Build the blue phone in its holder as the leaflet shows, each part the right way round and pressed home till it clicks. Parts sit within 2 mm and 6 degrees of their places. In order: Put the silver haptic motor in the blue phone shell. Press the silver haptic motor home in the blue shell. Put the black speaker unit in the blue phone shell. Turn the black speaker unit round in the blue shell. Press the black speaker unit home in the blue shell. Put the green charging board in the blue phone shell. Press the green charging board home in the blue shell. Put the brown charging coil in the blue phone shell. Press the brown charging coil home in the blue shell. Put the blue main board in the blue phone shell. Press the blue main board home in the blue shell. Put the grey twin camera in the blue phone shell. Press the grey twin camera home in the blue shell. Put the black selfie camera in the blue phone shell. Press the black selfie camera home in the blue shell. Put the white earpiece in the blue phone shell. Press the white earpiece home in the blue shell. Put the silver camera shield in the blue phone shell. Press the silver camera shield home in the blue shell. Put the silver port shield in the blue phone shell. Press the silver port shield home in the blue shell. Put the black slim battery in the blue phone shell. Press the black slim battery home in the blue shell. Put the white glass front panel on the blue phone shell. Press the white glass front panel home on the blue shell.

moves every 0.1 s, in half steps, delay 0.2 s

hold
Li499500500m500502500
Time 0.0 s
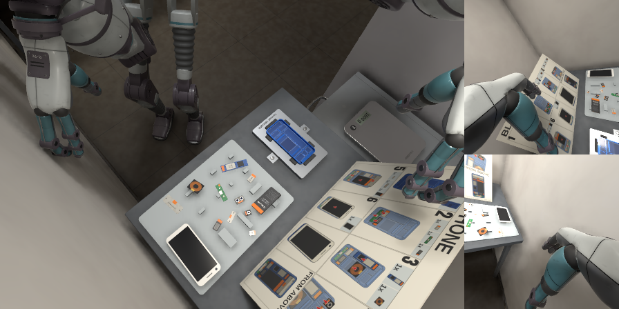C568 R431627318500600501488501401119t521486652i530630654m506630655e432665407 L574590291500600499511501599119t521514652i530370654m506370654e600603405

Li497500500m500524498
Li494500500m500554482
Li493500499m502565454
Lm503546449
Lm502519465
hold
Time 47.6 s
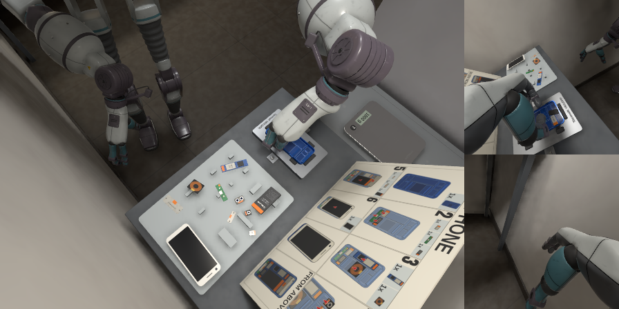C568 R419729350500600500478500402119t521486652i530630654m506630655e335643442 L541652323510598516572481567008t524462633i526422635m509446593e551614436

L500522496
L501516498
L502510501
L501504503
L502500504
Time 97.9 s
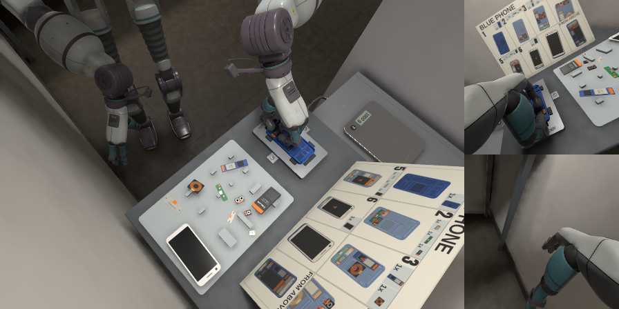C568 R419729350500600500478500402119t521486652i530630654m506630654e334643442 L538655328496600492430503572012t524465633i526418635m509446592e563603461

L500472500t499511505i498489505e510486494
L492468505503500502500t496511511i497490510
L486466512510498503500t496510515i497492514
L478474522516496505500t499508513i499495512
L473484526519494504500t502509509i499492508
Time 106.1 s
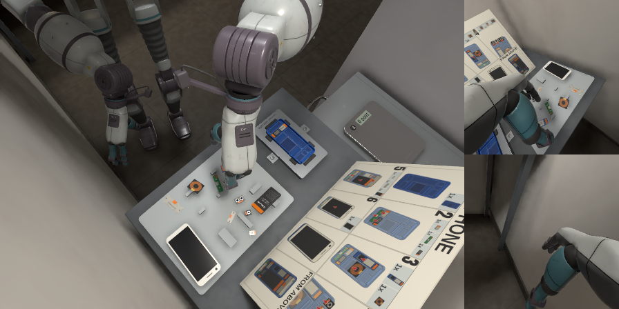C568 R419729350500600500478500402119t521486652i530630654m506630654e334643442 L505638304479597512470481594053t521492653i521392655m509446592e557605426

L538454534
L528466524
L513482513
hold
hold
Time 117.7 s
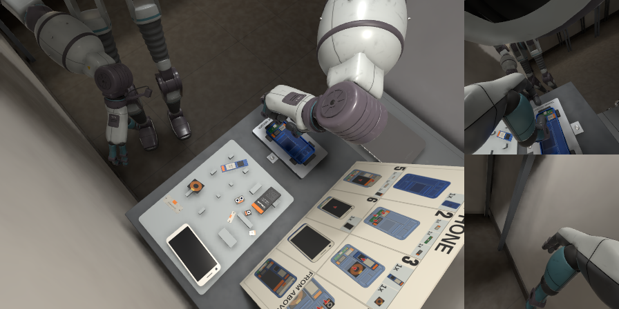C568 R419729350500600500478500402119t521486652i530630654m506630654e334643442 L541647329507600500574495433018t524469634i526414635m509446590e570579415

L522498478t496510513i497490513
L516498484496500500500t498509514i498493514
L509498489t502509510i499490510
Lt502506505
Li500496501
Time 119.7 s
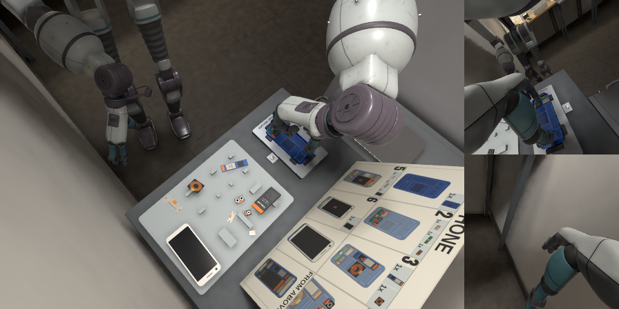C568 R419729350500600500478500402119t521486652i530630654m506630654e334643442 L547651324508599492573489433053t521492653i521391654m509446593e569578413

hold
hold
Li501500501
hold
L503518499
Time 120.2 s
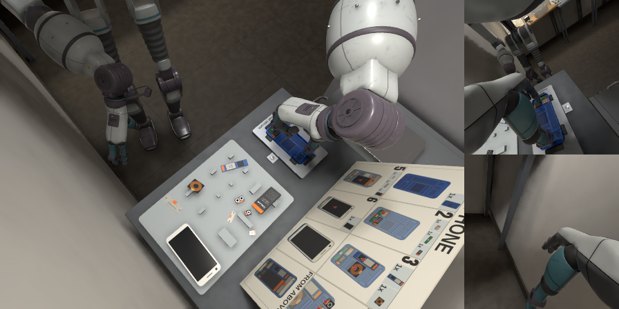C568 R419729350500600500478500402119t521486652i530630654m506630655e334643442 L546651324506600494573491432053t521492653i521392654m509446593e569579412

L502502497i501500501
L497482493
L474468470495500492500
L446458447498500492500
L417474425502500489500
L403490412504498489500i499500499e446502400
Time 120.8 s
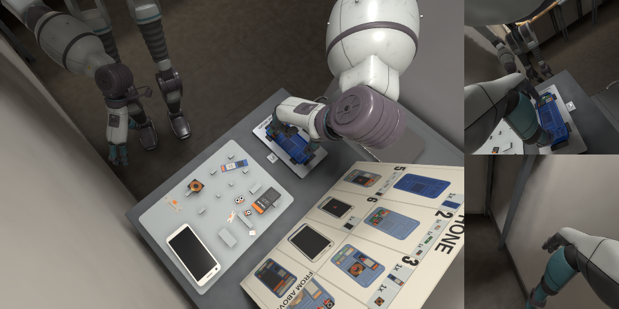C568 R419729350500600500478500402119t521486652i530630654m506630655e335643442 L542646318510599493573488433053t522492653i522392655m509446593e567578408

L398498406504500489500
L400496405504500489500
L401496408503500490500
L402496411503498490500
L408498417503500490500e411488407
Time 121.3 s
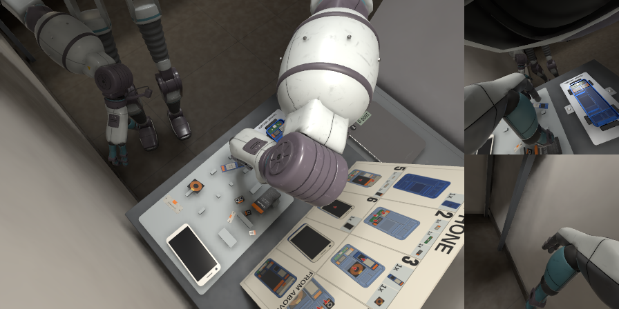C568 R419729350500600500478500402119t521486652i530630654m506630654e335643442 L518644296519598497572484433053t522492653i521392654m509446593e550579382

L416500426502500492500e417484417
L437498441500500493500
L458500461500500496500
L481500482499500497500
hold
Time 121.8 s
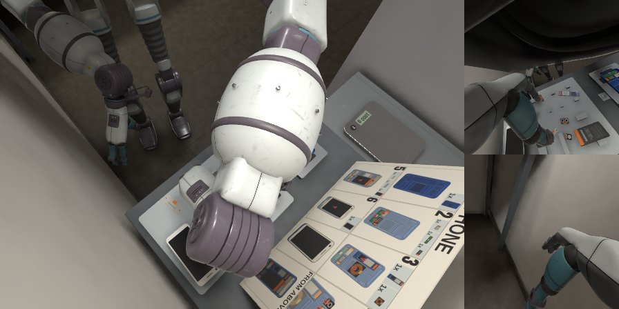C568 R419729350500600500478500402119t521486652i530630654m506630655e334643442 L499643279525597500571481432053t522492653i521392654m509446593e530576363

hold
hold
hold
L498502499
hold
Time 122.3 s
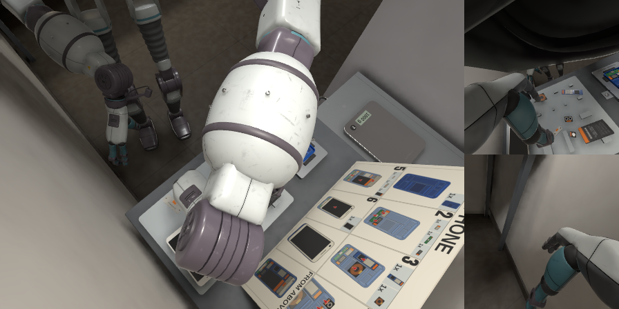C568 R419729350500600500478500402119t521486652i530630654m506630654e334643442 L499643279525597499571481432053t522492653i521392654m509446593e529576362

hold
hold
L503514502
L504528505500502500500
L506536506
L503530502500502500500
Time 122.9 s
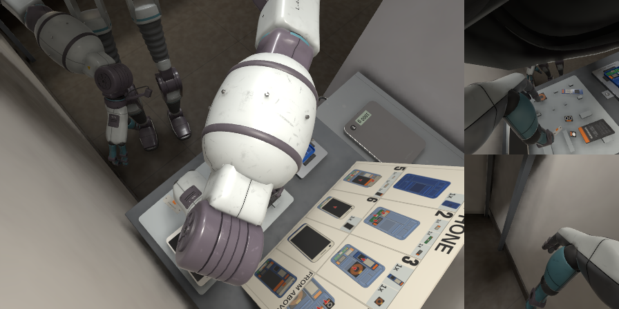C568 R419729350500600500478500402119t521486652i530630654m506630654e334643442 L499646279525597499571481432053t522492653i521392654m509446593e529577363

L502518501500502500500
L499512502
L496506502
L491504507
L485500510
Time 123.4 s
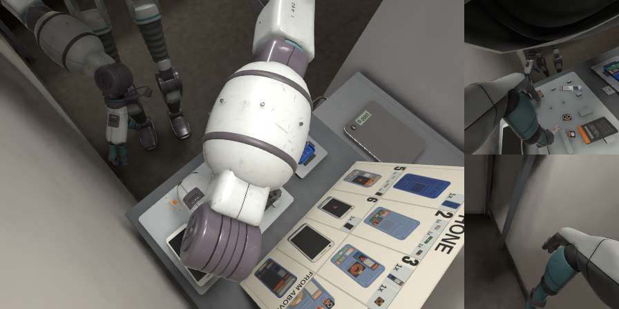C568 R419729350500600500478500402119t521486652i530630654m506630654e334643442 L499650279525597499570481431053t522492653i521392654m509446593e528579363

L483500513
L480500514
L482502515
L485502510
L491502507i500498500
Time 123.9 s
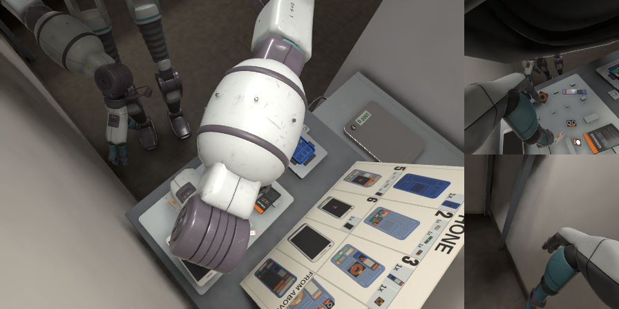C568 R419729350500600500478500402119t521486652i530630654m506630654e334643442 L495650282525597499570481431052t522492653i521393654m509446593e529580365

L493504503
hold
L500502500
hold
L500496500i500501500
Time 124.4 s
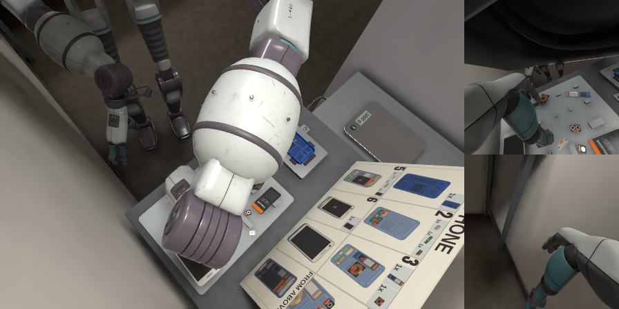C568 R419729350500600500478500402119t521486652i530630654m506630654e334643442 L493651283525597499570481431053t522492653i521391654m509446593e529581365

L503488499
L504474498
L503466499
L500466500e510482499
L500474500
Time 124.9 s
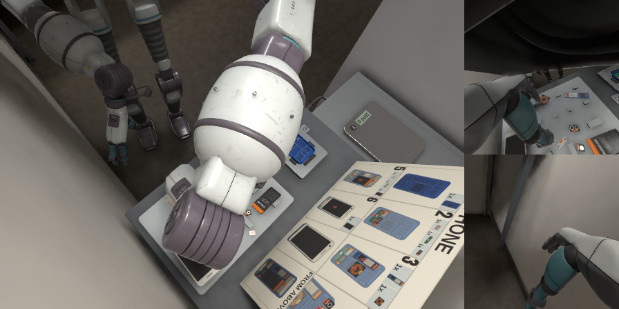C568 R419729350500600500478500402119t521486652i530630654m506630655e334643442 L494646283525597499570481431053t521492653i521392654m509446593e530579365

hold
L498496499
hold
hold
hold
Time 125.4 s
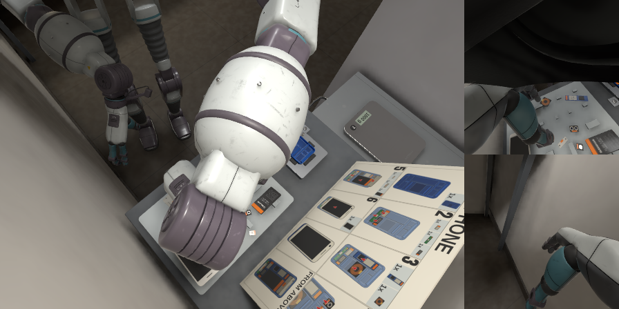C568 R419729350500600500478500402119t521486652i530630654m506630654e334643442 L494643283525597499570481431053t521492653i521392654m509446593e531578365

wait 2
L499502506500490500500
L499504513500476500500
L499506521500462500500
L499508525500456500500
L499510525500454500500
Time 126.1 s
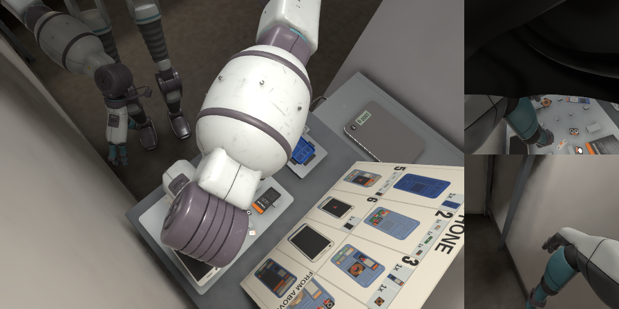C568 R419729350500600500478500402119t521486652i530630654m506630655e334643442 L493643285525597502577481439053t521492653i521392654m509446593e534580368

L499510525499456502500
L498508520499464502500
L499504513499474502500e523508528
L499502506500486500500
hold
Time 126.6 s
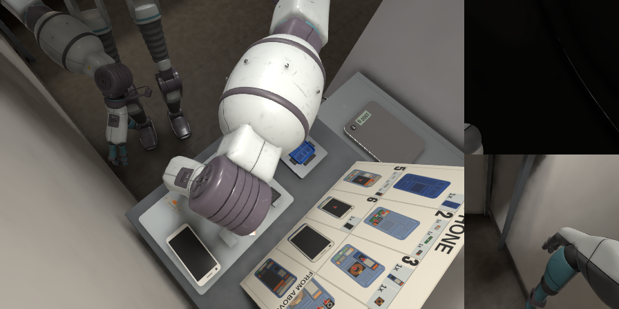C568 R419729350500600500478500402119t521486652i530630654m506630654e334643442 L493645291523597510593481470053t521492653i521392654m509446593e541585377

hold
hold
hold
hold
hold
L500514500
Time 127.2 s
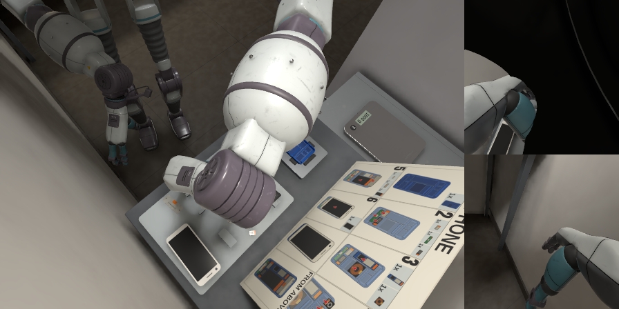C568 R419729350500600500478500402119t521486652i530630654m506630655e334643442 L493645291523597511595481474053t521492653i521392654m509446593e541585378

L500526500500498500500
L499532502
L500526500
L500522500
L500516500
L505508499
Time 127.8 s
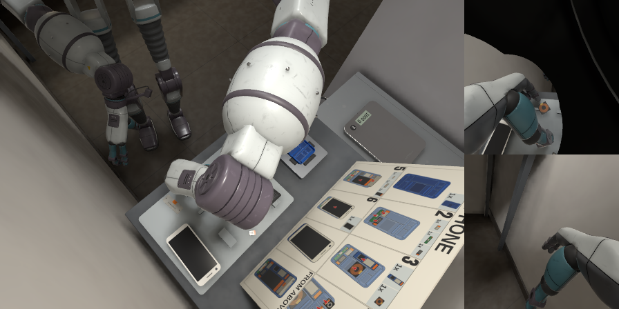C568 R419729350500600500478500402119t521486652i530630654m506630654e334643442 L493651291523597511595481475053t521492653i521392654m509446593e540587378

L513504498
L522504499
L529504499i500502501
L529504499
L522504499i501505501
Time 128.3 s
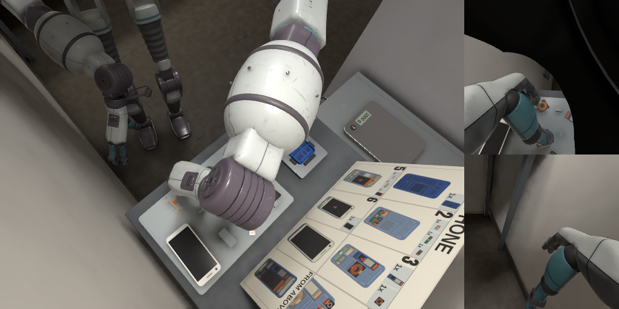C568 R419729350500600500478500402119t521486652i530630654m506630654e334643442 L495652291522597511595482474054t521492653i521389654m509446593e540587378

L512500500i501507501
L503492499i501508501
L500478500i501506500
L498466499i500501500
L500464500500500500500i500498499
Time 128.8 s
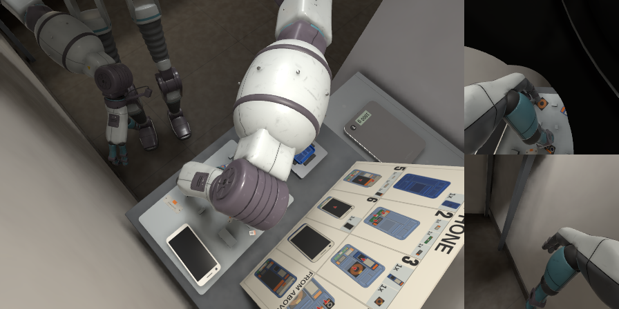C568 R419729350500600500478500402119t521486652i530630654m506630655e334643442 L498651291522597511595481475052t521492653i521394655m509446593e542586379

L500474500i500497500
L500486500
hold
hold
hold
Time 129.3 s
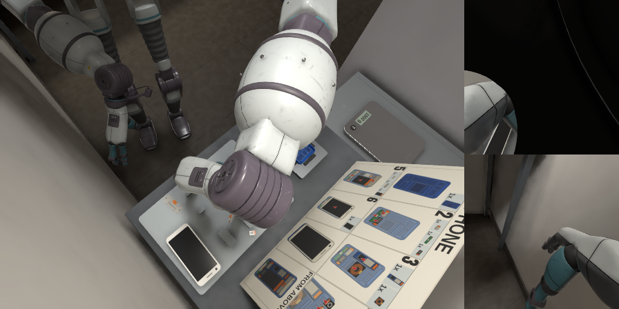C568 R419729350500600500478500402119t521486652i530630654m506630655e334643442 L498645291522597511595481475053t522492653i522392655m509446593e543585379

L500498500
hold
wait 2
L497502501498492503500t500498500
L493504500495482509500t500495499i500504500
L487512502494470515500t500492494i500507494e521522538
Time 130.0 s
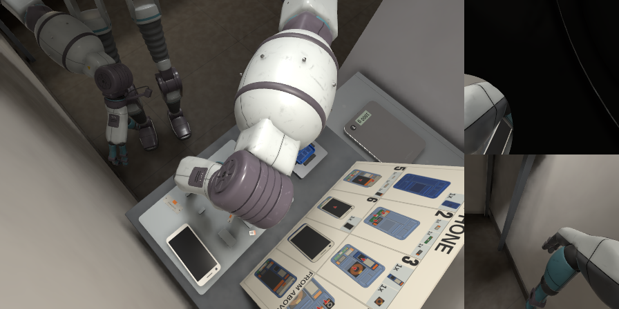C568 R419729350500600500478500402119t521486652i530630654m506630655e334643442 L498645291522597511595481475053t522492653i522392655m509446593e543585379

L485518505491460518500t501490487i501510489e525530552
L483524506488456521500t502490482i502509484
L484522504486458520500t502493486i502508486
L485520505486466515500t501493493i502508492
L489514503489474510500t500494498i501504497
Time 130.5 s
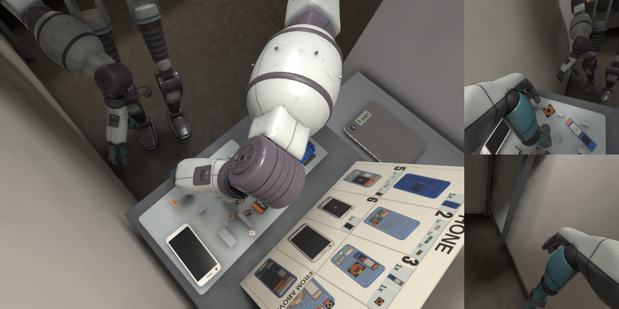C568 R419729350501600500478500402119t521486652i530630654m506630654e334643442 L494648291506599509600494505031t524478637i523406640m509446593e548593391

L495506501494486506500t500497500i500503500
L497504501i500503500
hold
Lt500497500
Lt500498499i500502499
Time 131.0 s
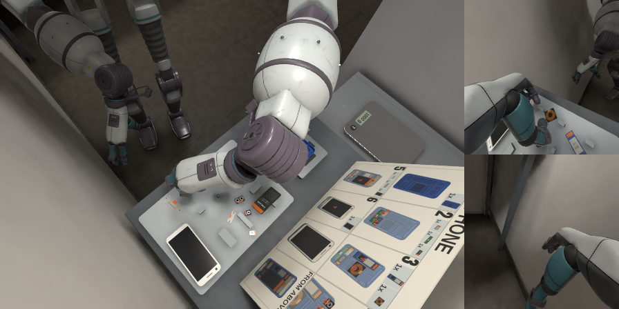C568 R419729350500600500478500402119t521486652i530630654m506630654e334643442 L492651292499600504598500520022t524472634i525413635m509446593e550596397

Lt500500499i500501500
Lt500501500i500501500
L499508502502500501500t500499500i500499500
L498520508504500500500t500499500i500501500
L496532511506500501500t500499500i500499500
L496532511506500501500
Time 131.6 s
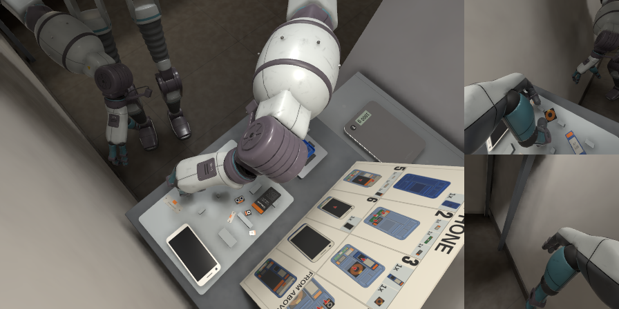C568 R419729350500600500478500402119t521486652i530630654m506630654e334643442 L491652292498600504598501520019t524470633i525414635m509446593e549597398

L498528508
L500522504502498501500
L502520501i500501500
L500516500
L500510500
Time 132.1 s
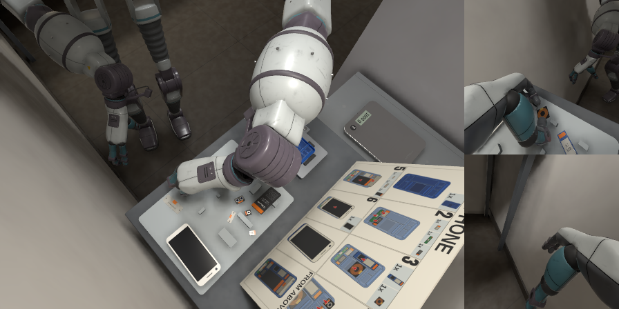C568 R419729350500600500478500402119t521486652i530630654m506630655e334643442 L491659294497600508598501521019t524470633i525414635m509446593e548599398

hold
hold
L500506500t500497500i500503500
Lt500495500i501504500
hold
Li500504501
